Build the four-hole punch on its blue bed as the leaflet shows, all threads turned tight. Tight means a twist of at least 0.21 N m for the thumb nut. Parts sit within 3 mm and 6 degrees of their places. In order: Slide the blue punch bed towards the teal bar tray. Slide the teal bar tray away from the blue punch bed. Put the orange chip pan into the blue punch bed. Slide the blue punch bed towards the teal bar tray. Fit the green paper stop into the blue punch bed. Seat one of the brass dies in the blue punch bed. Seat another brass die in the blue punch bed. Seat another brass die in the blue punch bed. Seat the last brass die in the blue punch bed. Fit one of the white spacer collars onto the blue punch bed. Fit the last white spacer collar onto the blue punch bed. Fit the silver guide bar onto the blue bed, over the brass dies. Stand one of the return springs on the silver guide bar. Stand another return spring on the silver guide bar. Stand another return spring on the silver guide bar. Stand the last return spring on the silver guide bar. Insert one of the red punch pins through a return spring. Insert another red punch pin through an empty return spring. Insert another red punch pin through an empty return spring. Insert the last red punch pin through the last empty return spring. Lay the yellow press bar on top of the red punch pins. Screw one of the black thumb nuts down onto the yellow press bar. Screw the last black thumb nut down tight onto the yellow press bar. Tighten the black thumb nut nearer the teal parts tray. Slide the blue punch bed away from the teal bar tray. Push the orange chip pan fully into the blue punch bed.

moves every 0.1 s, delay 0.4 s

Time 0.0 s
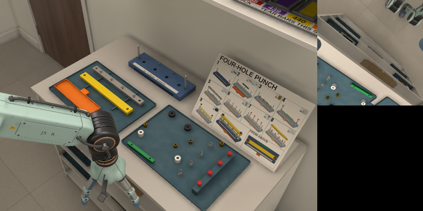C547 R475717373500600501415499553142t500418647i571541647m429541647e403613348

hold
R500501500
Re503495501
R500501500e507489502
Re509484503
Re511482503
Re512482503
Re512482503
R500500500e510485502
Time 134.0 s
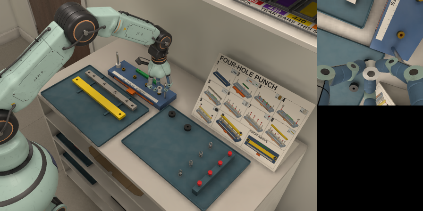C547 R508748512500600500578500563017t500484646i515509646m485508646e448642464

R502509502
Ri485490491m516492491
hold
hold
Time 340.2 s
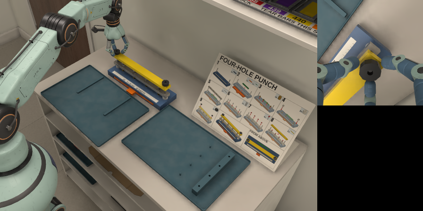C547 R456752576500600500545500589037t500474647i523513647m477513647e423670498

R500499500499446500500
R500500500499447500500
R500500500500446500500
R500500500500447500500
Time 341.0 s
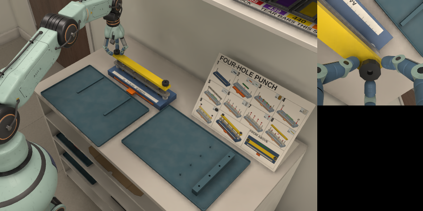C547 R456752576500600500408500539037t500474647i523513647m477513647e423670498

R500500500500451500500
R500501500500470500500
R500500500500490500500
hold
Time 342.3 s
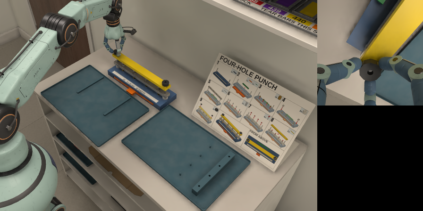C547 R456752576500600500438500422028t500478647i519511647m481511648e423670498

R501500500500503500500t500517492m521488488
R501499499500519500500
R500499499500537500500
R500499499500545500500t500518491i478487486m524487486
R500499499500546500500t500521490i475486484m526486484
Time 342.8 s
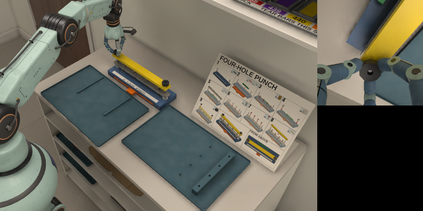C547 R456752576500600500437500422024t500480646i518510646m483510646e423670498

R500499499500546500500t500523488i473484481m529484481
R500499499500545500500
R500499499500546500500
R500499499500544500500
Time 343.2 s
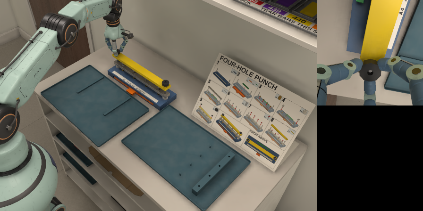C547 R456752576500600500409500459024t500480646i518510646m482510646e423670498

R500499499500534500500
R500499499500522500500
R500499499500518500500
R500499499500518500500
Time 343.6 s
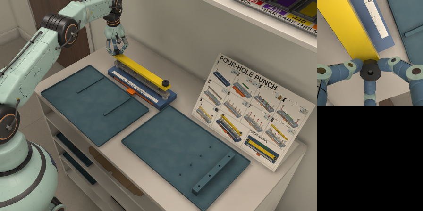C547 R456752576500600500407500536024t500480646i518510646m483510646e423671498

R500499500500517500500
R500499500500517500500
R499499499501517500500t500519490i475485483m525486484
R499499499501518499500t500515493i480488488m520489489
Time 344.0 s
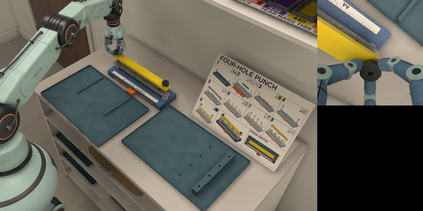C547 R456752576500600500426500567024t500480646i518510646m483510646e423671498

R500499500500518500500
R500499500500517500500t500518492i477486486m523487486
R500499500500517500500t500516492i479487487m522488487
R499499500500517500500t500516493i479488488m520488488
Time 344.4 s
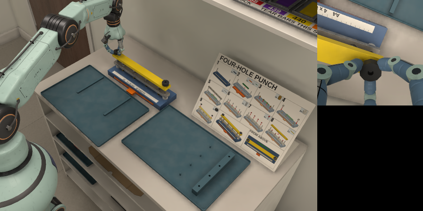C547 R456752576500600500443500582024t500480646i518510646m483510646e423670498

R499499500500517500500
R500499500500518500500
R500499500500518500500
R500500500500517500500
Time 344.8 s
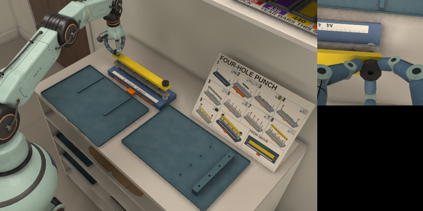C547 R456752576500600500468500595024t500480646i518510646m483510646e423671498

R500500500501517500500
R500499500501518500500
R499499500500518500500
R499499500500517500500
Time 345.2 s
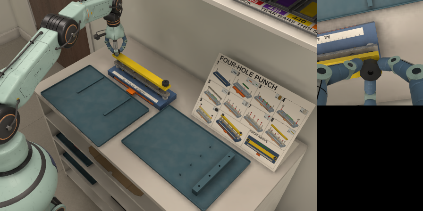C547 R456752576500600500494500600024t500480646i518510646m483510646e423671498

R500499500500517500500
R500499500500518500500t500518491i476487485m522487486
R500499500500518499500t500516492i479489487m520488488
R500500500500518499500
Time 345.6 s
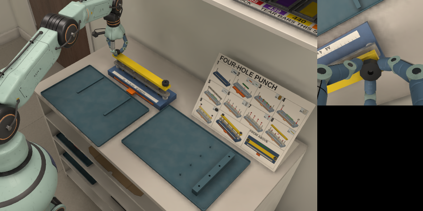C547 R456752576500600500524500597024t500480646i518509646m483510646e423671498

R500499500501517500500t500517492i477488487m521487488
R500499500501518500500t500519490i475487484m523485485
R500499500500518500500t500521489i472485482m526484483
R500499501500517500500t500522488i471485480m527483481
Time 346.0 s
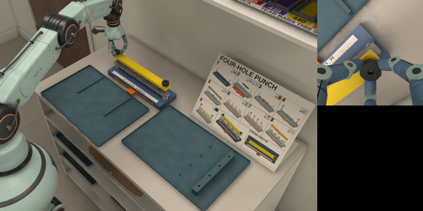C547 R456752576500600500547500588024t500480646i518509646m483510646e423671498

R500499501500517500500
R500499500500518500500
R500499501501518500500
R500499501501517499500
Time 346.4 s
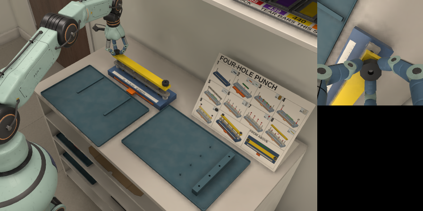C547 R456752576500600500571500570024t500480646i518509646m484510646e423671498

R500499500500517499500
R500499501500518500500
R500499501500518500500
R500499501500517500500
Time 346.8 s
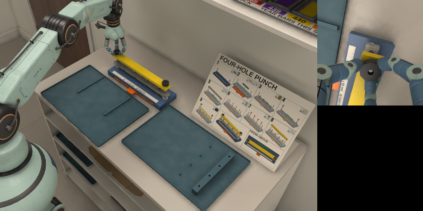C547 R456752576500600500587500549024t500480646i518509646m484510646e423670498

R500499501501513500500
R500499501501508500500
R501499501500506500500i470486481m526482482
R501499501500506499500
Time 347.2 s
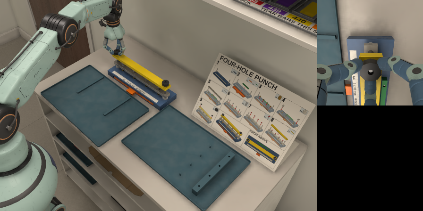C547 R456752576500600500596500527024t500480646i519509646m484510646e423671498

R500499501500506499500
R500499501500506500500
R501499501500506500500
R501499500500506500500
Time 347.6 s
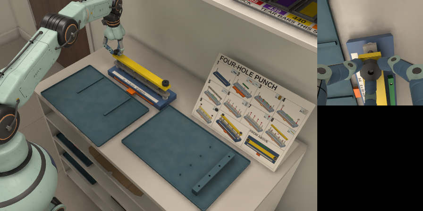C547 R456752576499600500599501512024t500480646i519509646m484510646e423671498

R500499501501506500500
R501499501501506500500
R501499501500506500500
R501499501500507499500
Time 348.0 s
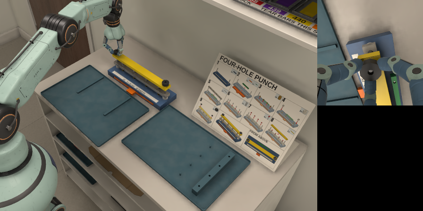C547 R456752576500600500600500502024t500480646i518509646m484510646e423671498

R500499501500506499500
R501499501500506500500
R501499501500506500500
R501499500500506500500
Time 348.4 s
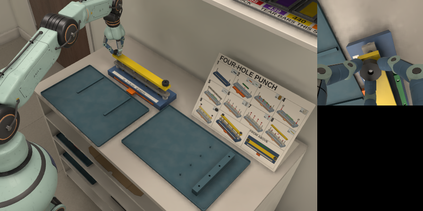C547 R456753576500600500600500493024t500480646i518509646m484510646e423670498

R501499501501506500500
R501499501501506500500i469487480m525482481
R501499501500506499500
R501499501500507499500
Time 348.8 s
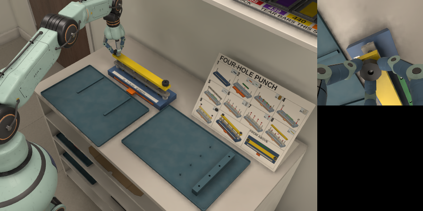C547 R456752576500600500599500484024t500480646i519509646m484510646e423671498

R501499500500507500500
R501499500500506500500
R501499501500506500500
R501499501500506500500
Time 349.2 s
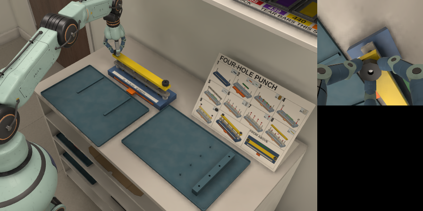C547 R456753576500600500597500477024t500480646i518509646m484510646e423670498

R501499500500506500500
R501499500500506499500
R501499500500506499500
R501499500500506500500
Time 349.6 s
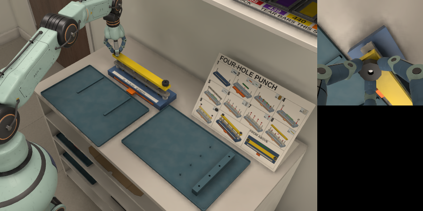C547 R456753576500600500595500468024t500480646i518509646m484510646e423671498

R500500500500499500500t501522489m524481482
hold
hold
hold
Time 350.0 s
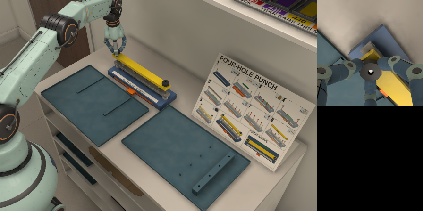C547 R456753576500600500591500459024t500480646i519509646m484510646e423671498

hold
R500500500500508500500
R500500500500515500500
R500500500500518500500
R500500500500517500500
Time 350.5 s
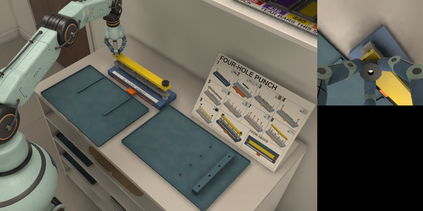C547 R456753576500600500592500461024t500480646i518510646m483509646e423670498

R500500500500497500500
hold
hold
hold
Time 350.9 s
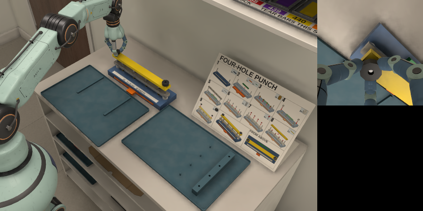C547 R456753576500600500584500446024t500480646i519509646m484510646e423671498

hold
R500500500500508500500
R500500500500515500500
R500500500500517500500
R500500500500517500500
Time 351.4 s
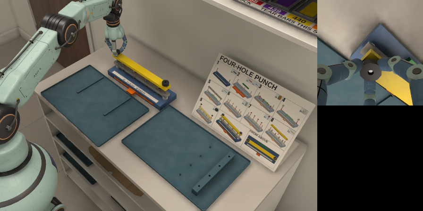C547 R456753576500600500586500448024t500480646i518510646m483509646e423670498

R500500500500499500500t501522488i468490480m523479482
hold
hold
hold
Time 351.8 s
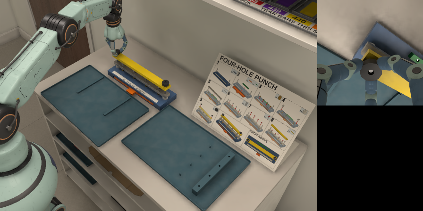C547 R456753576499600500573500432024t500480646i520508646m485512646e423671498

Rt501522489i468490480m522478482
R500500500500501500500t501522489i467490480
R500500500500503500500t501522489m522477482
R500500500500506500500t501522489i467491480
R500500500500506500500t501522489
Rt501522489
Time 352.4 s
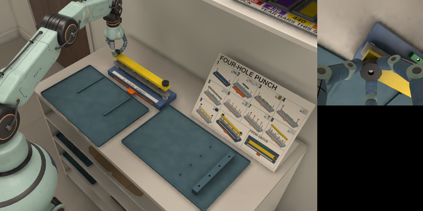C547 R456753576499600500577500436024t500480646i519508646m484511646e423671498

Rt501522489m522476482
Rt501522489i467492480
Rt501520490i470489481m522480483
Rt501509496i486495494m510490494
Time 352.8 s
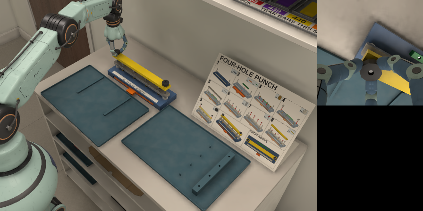C547 R456753576499600500573501431024t500480646i519508646m484511646e423671498

R500500500500499500500t500499500i500501500m499500500
R500500500500485500500t500498500i502502500m498501500
R500500500500466500500t500496500i503503500m496501500
R500500500500455500500t500494500i504504500m494502500
R500500500500452500500t500496500i503504500m493502500
R500500500500452500500t500498500i501502500m496501500
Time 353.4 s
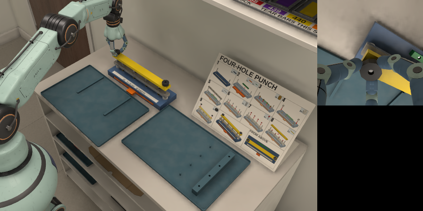C547 R456752576499600500579501439028t500478646i521509646m483513647e423671498

R500500500500451500500i500501500
R500500500500453500500
R500500500499453500500
R500500500499452500500
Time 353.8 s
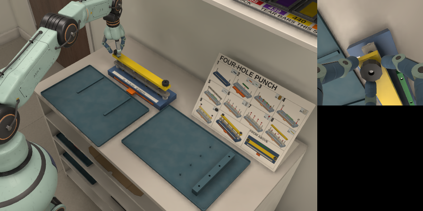C547 R456753576500600500600500496039t500473646i524513646m477514647e423670498

R500500500500452501500
R500500500500451501500
R500500500500452500500
R500500500500452500500
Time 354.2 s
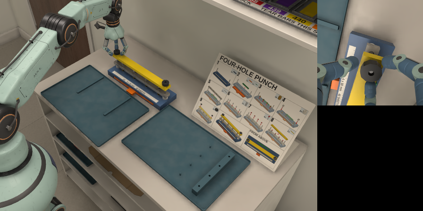C547 R456753576500600500571500570039t500473646i524513646m476514647e423670498

R500500500500451500500
R500500500500453500500
R500500500500453500500
R500500500500466500500
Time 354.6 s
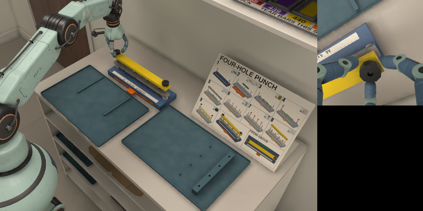C547 R456753576499600500504500600039t500473646i524513646m476514647e423670498

R500500500499486500500
hold
R500500500500500500500
R500500500
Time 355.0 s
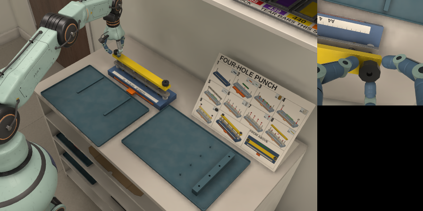C547 R456753576499600500446499584039t500473646i524513646m476514647e423670498

hold
R500493500
R501482499
R509480491500497500500
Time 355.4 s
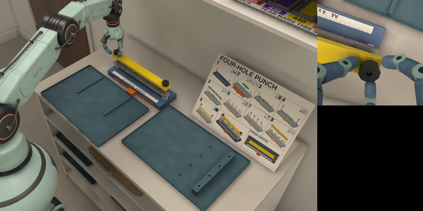C547 R456752576499600500441500581039t500473646i524513646m476514647e423671498

R520486480500494500500
R530491472500492500500
R535494466500489500500
R537496464499488500500
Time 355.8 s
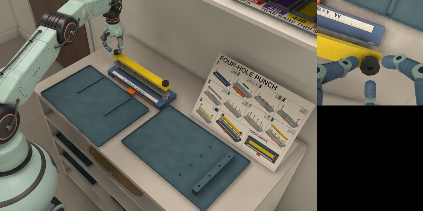C547 R458747574499600500440500580039t500473646i524513646m476514647e423666497

R539496463499489500500
R538496464500490500500
R538497463500490500500
R539498462499489499500
